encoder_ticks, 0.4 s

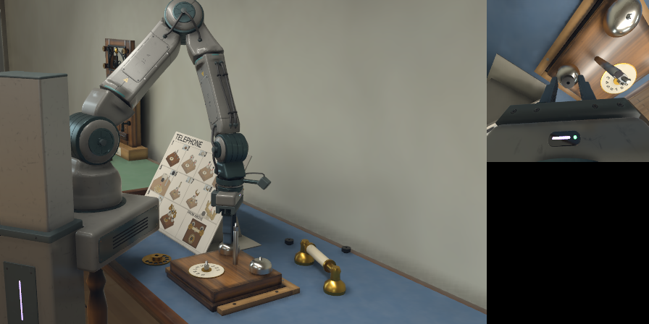R joints 28 39 -45 137 67 29 131, 186 -314 91, 0 -1 -100, -99 -16 0, 40. Torso joints 565. Base. Camera -1119 -805 606, 92 32 -23, 34 -94 2
2370,2496,1534,3610,2807,2378,3542,40,565,0,0,2048

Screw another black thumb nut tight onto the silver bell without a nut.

2363,2493,1526,3610,2799,2382,3553,40,565,0,0,2048
